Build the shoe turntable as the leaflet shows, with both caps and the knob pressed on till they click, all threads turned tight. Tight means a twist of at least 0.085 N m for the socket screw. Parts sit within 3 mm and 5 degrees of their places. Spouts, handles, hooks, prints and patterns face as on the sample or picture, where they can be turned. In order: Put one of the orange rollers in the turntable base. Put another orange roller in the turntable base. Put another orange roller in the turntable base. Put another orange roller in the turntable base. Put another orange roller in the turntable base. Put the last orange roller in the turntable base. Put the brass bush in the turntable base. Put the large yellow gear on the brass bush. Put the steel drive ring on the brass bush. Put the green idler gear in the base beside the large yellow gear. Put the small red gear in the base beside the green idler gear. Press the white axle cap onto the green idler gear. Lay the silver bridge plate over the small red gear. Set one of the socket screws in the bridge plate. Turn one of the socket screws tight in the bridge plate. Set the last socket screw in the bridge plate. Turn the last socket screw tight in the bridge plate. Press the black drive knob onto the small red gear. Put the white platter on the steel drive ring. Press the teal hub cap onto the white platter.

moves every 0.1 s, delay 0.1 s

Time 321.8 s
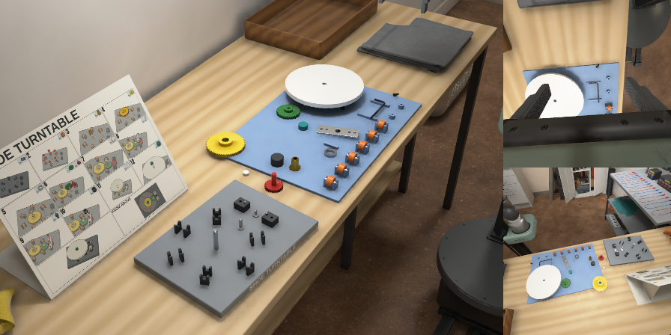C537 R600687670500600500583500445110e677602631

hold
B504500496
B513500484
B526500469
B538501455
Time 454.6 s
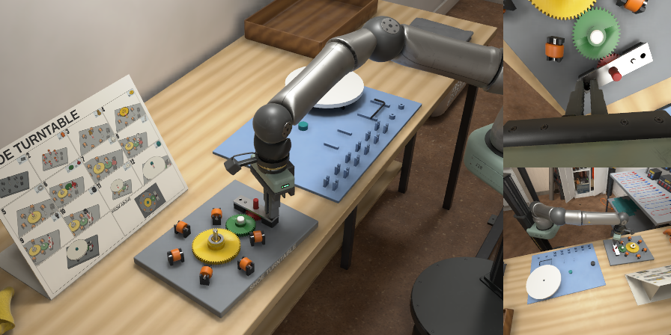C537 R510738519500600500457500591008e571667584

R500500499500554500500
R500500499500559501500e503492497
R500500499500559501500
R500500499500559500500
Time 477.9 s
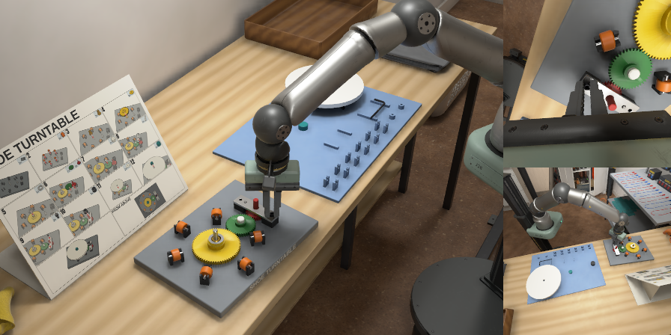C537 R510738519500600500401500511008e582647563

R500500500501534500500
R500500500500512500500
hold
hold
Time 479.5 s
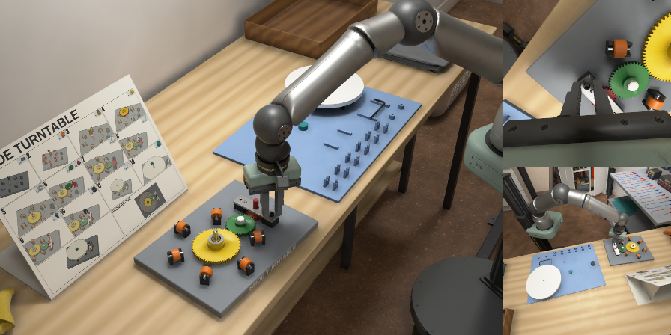C537 R510738519500600500408500461017e581648566

R499500501500441499500
R500500500500441499500
R500501500500441500500e495508513
R500500500500441500500
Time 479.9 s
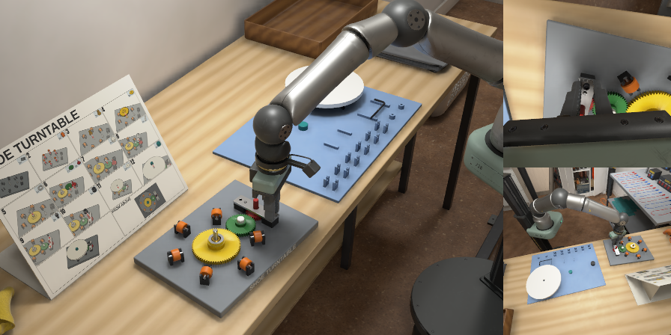C537 R510738519500600500474500404017e578651571

R500500500500441500500
R500500500500441500500e495509511
R501500500500441500500
R500501500500441499500
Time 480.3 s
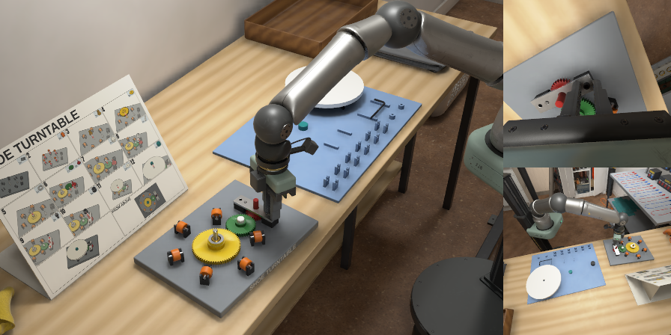C537 R510738519500600500559500419017e576655576

R500500500500441500500e495511508
R500501500500441500500
R500500500500441500500
R500500499500441500500e496510507
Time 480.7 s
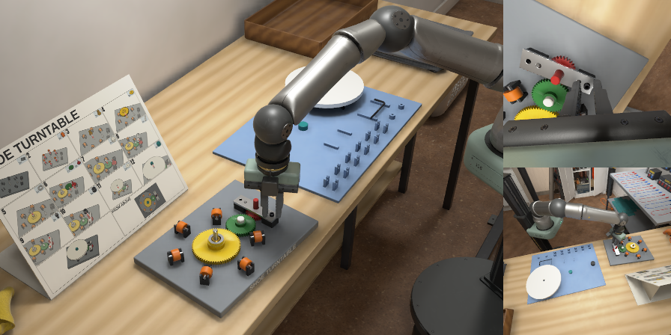C537 R510738519500600500600500496017e574659580

R500500500500440500500
R500500501500441500500
R500500500500441500500e497510506
R500500500500441500500
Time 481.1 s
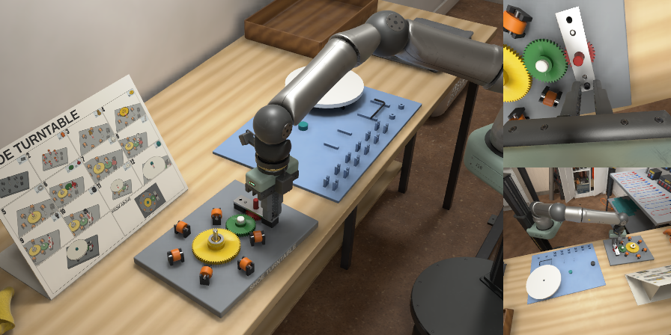C537 R510738519500600500565500576017e572663582

R500500500500441500500
R500500500500440500500e497510505
R500501500500445500500
R500500500500466500500
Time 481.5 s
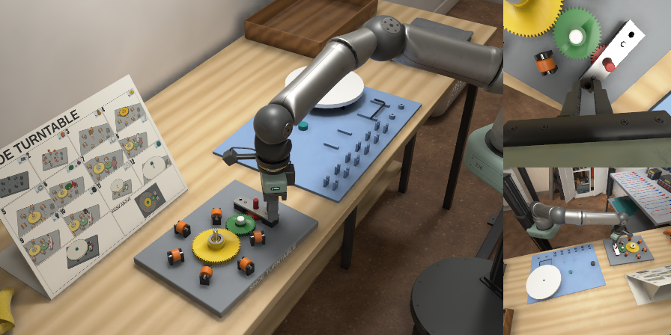C537 R510738519500600500481500598017e571668584

R501500500500488500500
R500500500
hold
R500500500500500500483
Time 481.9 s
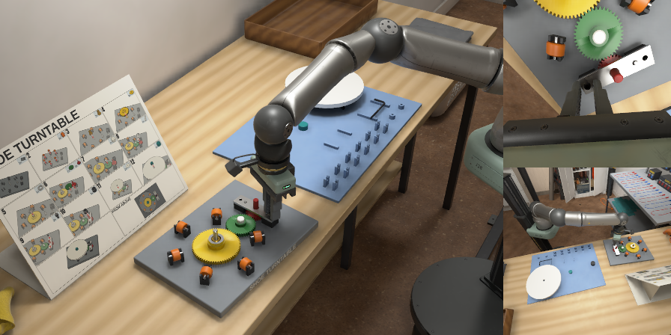C537 R510738519500600500452500588017e571669585

R500500500
hold
hold
R500500499500504500500
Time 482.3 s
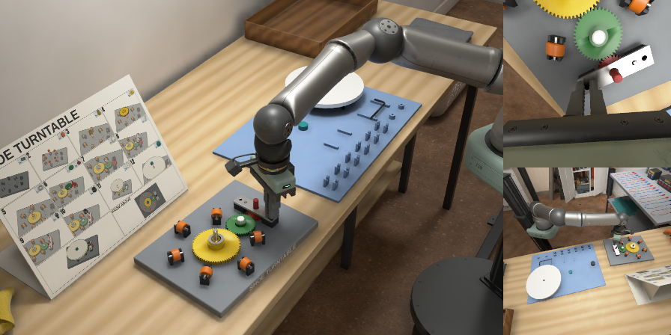C537 R510738519500600500452500588007e571668585

R500500499500525500500e500500499
R500500499500548500500
R500500499500558500500
R500500499500559500500
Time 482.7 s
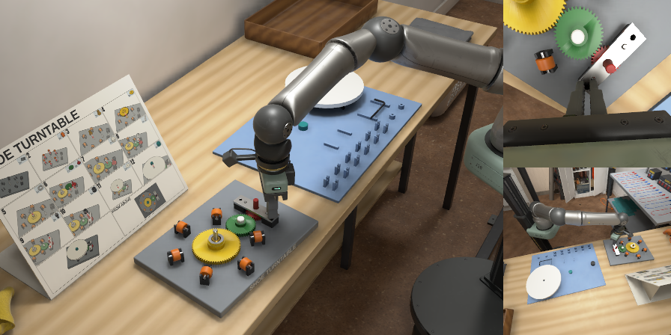C537 R510738519500600500499500600007e571668585

R500500499500559500500e503492496
R500500499500559500500
R500500500500559500500
R500500500500559500500e503491495
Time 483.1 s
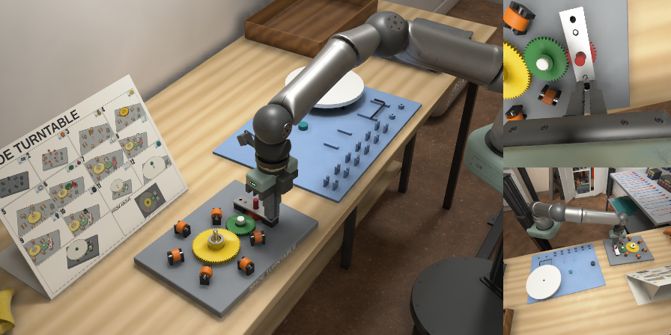C537 R510738519500600500577500563007e572663582

R500500499500559500500
R500500499500559500500
R500500499500559500500e504491493
R500500500500559500500
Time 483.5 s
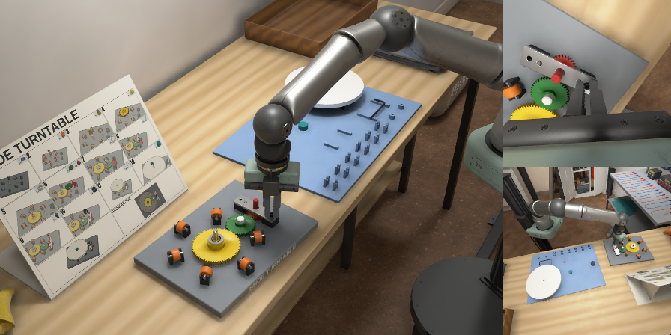C537 R510738519500600500598500479007e574659579

R500500500500559500500
R500500500500559500500e504492491
R500500499500559500500
R500500499500559500500
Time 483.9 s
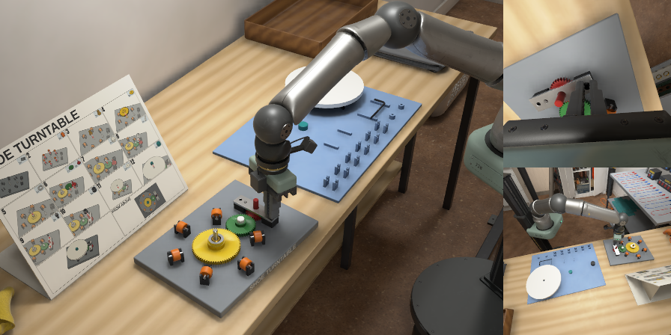C537 R510738519500600500544500410007e576655576

R500500499500559500500e504492490
R500500500500560500500
R500500499500559500500
R500500499500559500500e505494489
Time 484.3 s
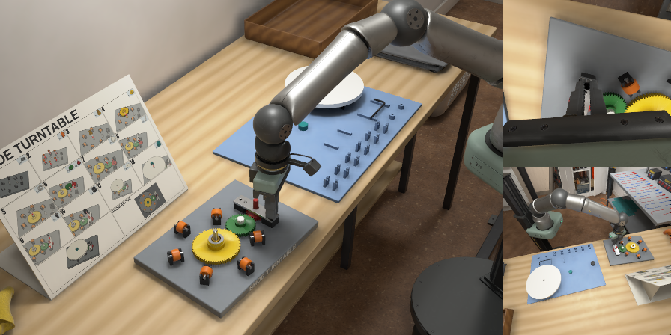C537 R510738519500600500457500410007e578651571

R500500499500560500500
R500500499500560500500
R500500500500560500500e505494489
R500500501500556500500
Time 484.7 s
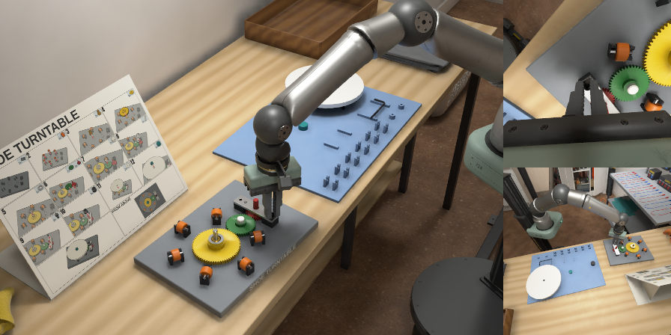C537 R510738519500600500403500477008e581648566

R500500501500534500500
R500500500501512500500
hold
hold
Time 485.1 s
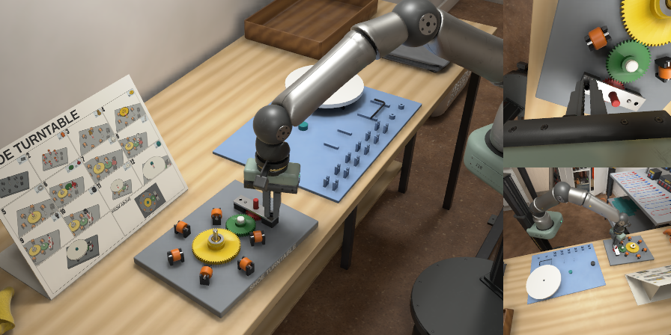C537 R510738519500600500402500519007e582647562

R500500500500524500500
R500500500500545500500
R500500500500534500500e503498495
R501500500500513500500
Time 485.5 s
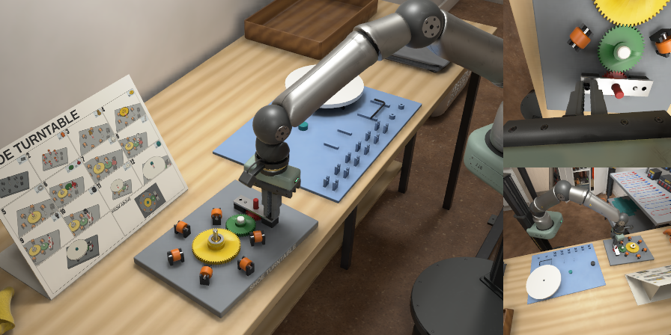C537 R510738519500600500417500555008e583646560

hold
hold
R501500500500500500510
R501500500500500500509
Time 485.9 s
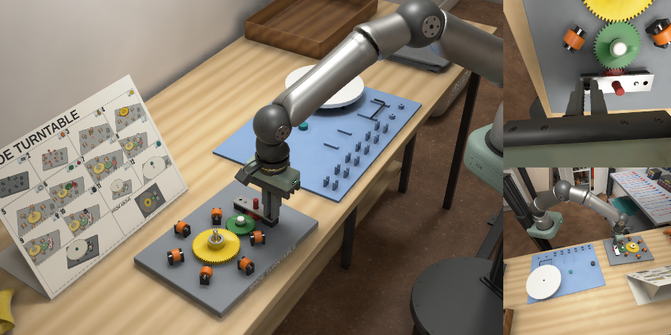C537 R510738519500600500420500560008e583646560

hold
hold
R500500501500497500500
R500500501500481500500
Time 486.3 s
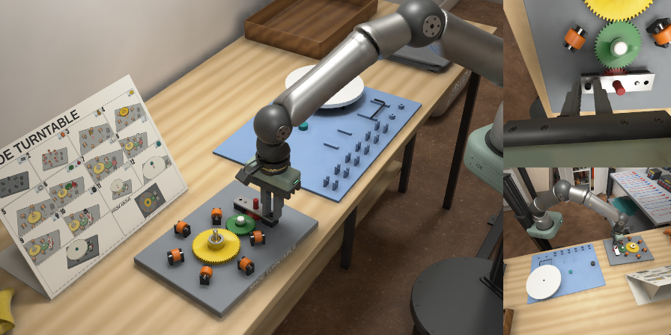C537 R510738519500600500419500559017e583646560

R500500500500463500500
R500500499500455500500
R500500500500454500500e495505512
R500500501500454500500
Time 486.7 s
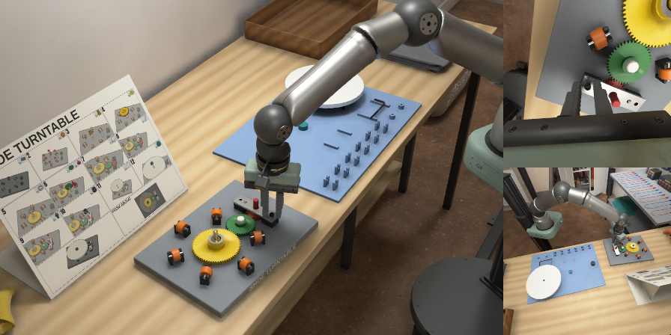C537 R510738519500600500400500509017e582647562

R500500500500455500500
R500500499500455500500
R500500500500457500500
R500500500500473500500e496504508
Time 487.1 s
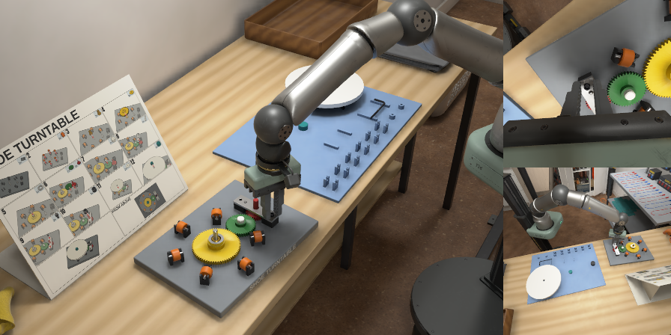C537 R510738519500600500418500443017e580648567

R500500500
hold
hold
R500500500500500500483
hold
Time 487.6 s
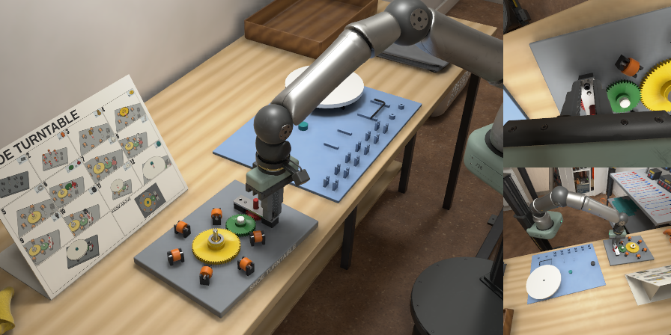C537 R510738519500600500427500431017e579649569

hold
hold
R500500500500504500500
R500500500500524500500
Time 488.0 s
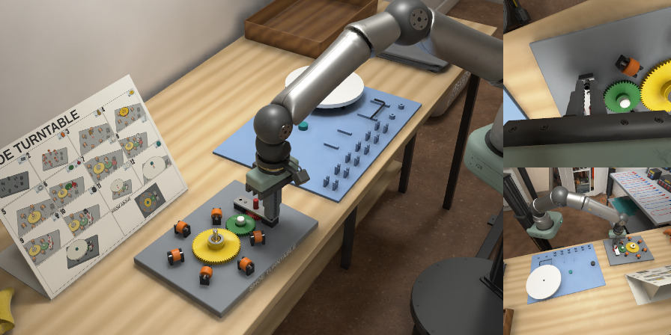C537 R510738519500600500427500431007e579649569

R500500500500546500500
R500500500500555500500
R500500500500553500500e504496490
R500500500500533500500
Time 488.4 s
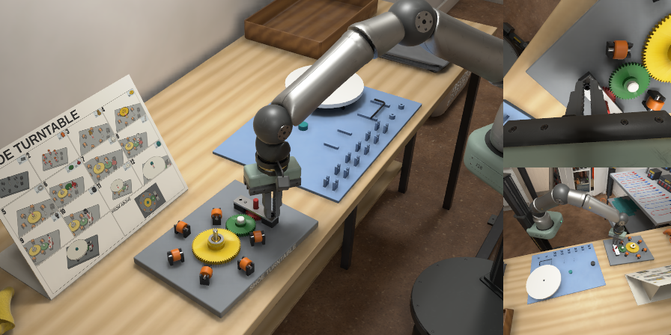C537 R510738519500600500402500481008e581648565

R500500500500512500500
hold
hold
R500500500500524500500
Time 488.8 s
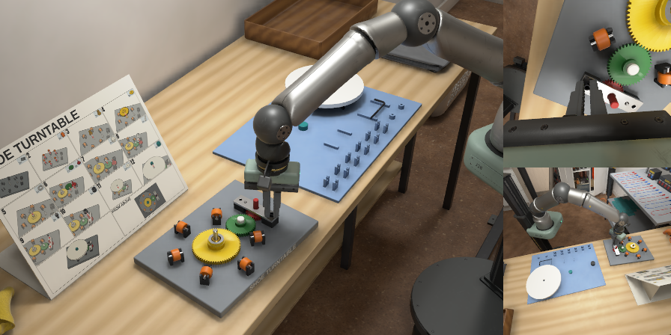C537 R510738519500600500401500511007e582647563

R500500500500545500500
R500500500500533500500
R501500500500512500500
R501500500500503500500
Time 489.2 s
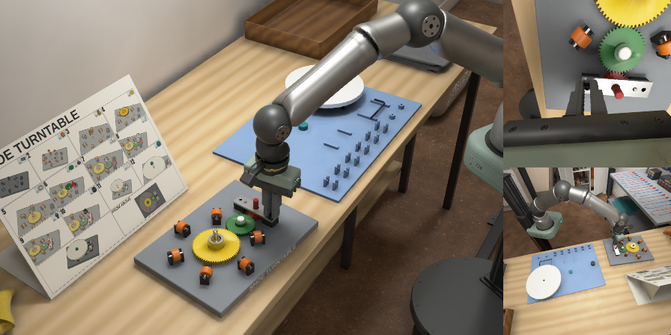C537 R510738519500600500414500550008e583646560

hold
R501500500500500500510
R501500500500500500509
hold
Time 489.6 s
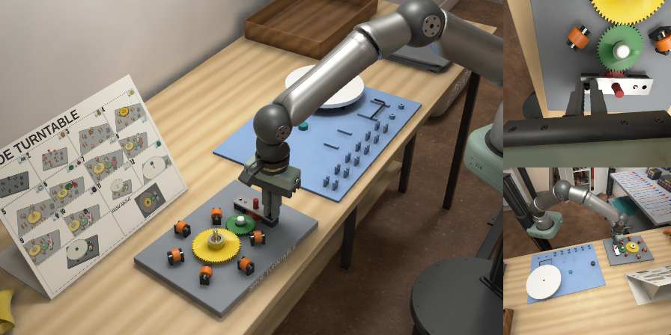C537 R510738519500600500415500552010e583646560

hold
R500500500500496500500
R500500500500479500500
R500500500501460500500e494505511
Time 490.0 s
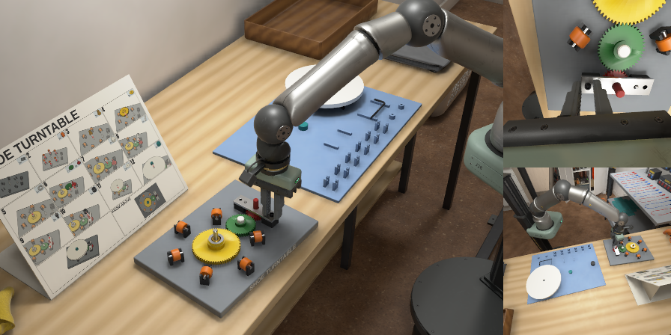C537 R510738519500600500414500550017e583646560

R499500500501451500500
R499500501500449499500
R500500500500449500500
R500500500500449500500
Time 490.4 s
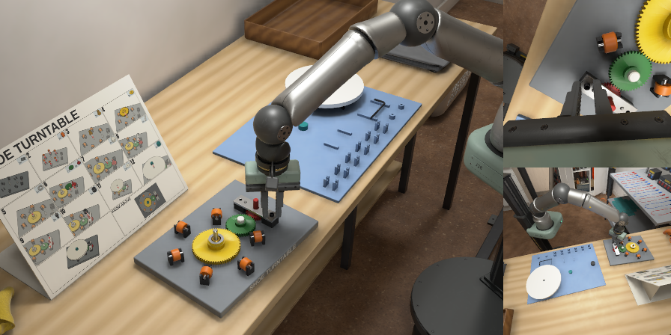C537 R510738519500600500400500495017e581648565

R501500500500449500500e493507512
R500500500500450499500
R500500500500450500500
R500501500500449500500
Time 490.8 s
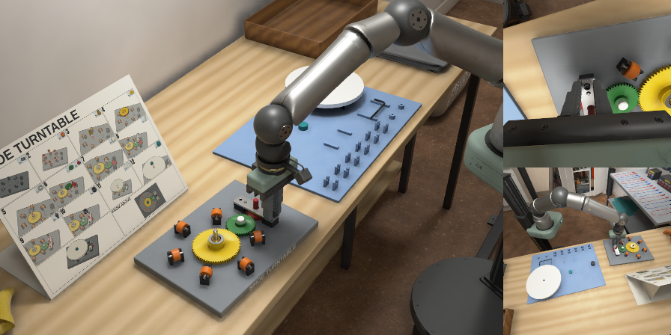C537 R510738519500600500440500420017e579650570

R500500500500449500500
R500500500500449500500e495508511
R500500500500449500500
R500501501500453499500
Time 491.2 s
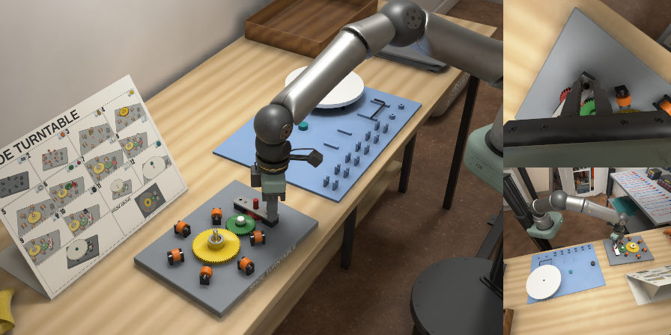C537 R510738519500600500513500401017e577653574

R500500499500471500500
R500500500500490500500
hold
hold
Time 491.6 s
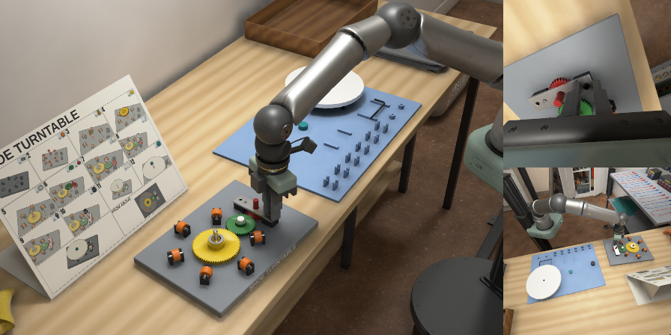C537 R510738519500600500555500417017e576655576

R500500500500500500483
hold
hold
hold
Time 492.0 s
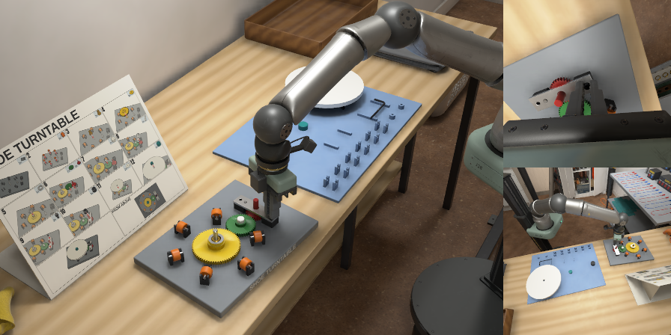C537 R510738519500600500555500417008e576655576

R500500499500504500500
R500500499500524500500e501498497
R500500499500546500500
R501500500500555500500
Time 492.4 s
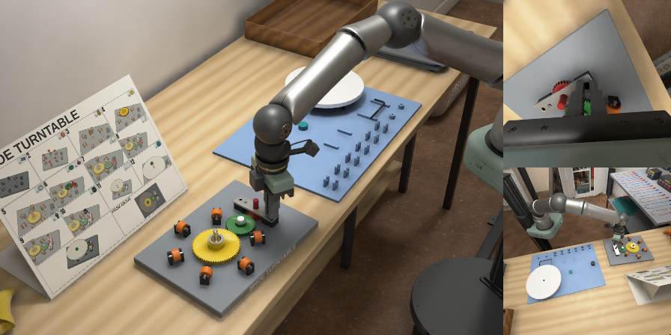C537 R510738519500600500533500405007e576654575

R501500500500557500500e505492491
R500500499500558500500
R499500500500558500500
R500500500500557500500e505493489
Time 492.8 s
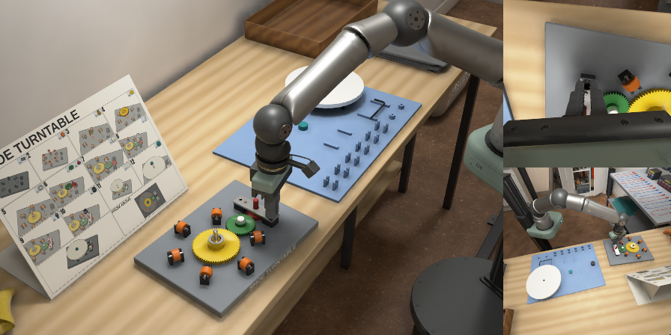C537 R510738519500600500449500414008e578651571

R500500500500557500500
R500500500500558500500e505494489
R500500500501554500500
R500500500501534500500
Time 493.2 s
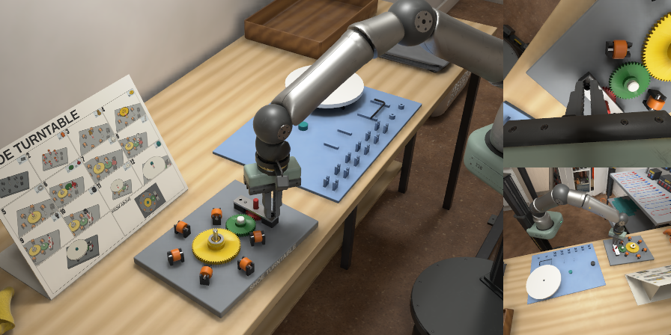C537 R510738519500600500402500482008e581648566

hold
hold
hold
R500500500500525500500
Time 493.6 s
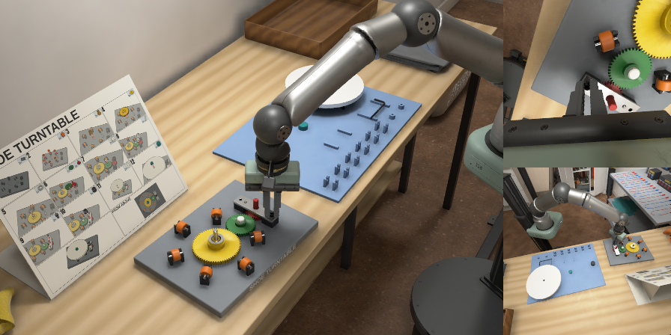C537 R510738519500600500400500502008e582647563

R500500500500546500500e503497493
R500500500500533500500
R500500500500512500500
hold
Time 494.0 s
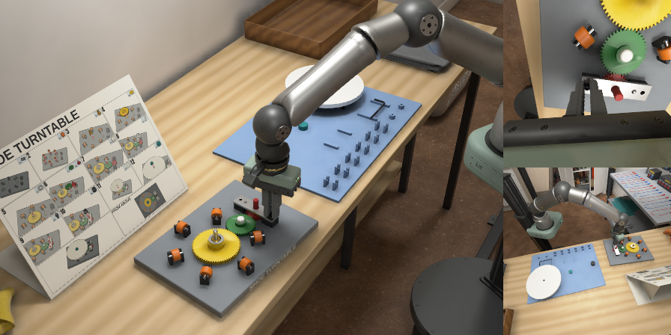C537 R510738519500600500410500544008e582647561

R501500500
hold
R501500500500500500520
hold
hold
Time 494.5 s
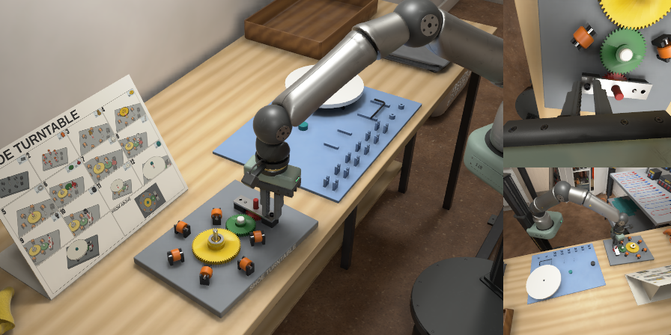C537 R510738519500600500410500544027e582646561

hold
R500498501
R501490505502497500500
R504482512504493499500
R511484527508487498500
